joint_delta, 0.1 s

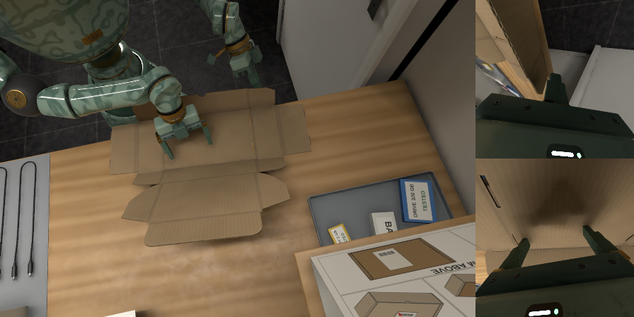R joints 57 -4 -74 63 56 -100 112, 527 31 818, 36 -11 -93, 28 96 0, 105. L joints 10 19 -7 107 37 -87 84, 509 296 838, 59 3 -81, -59 70 -40, 0. Torso joints 356. Base. Camera 879 -12 1578, -30 16 -94, 61 79 -6

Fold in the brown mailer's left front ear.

R498498496490502509486501 L504488510487482505522501 B500500500
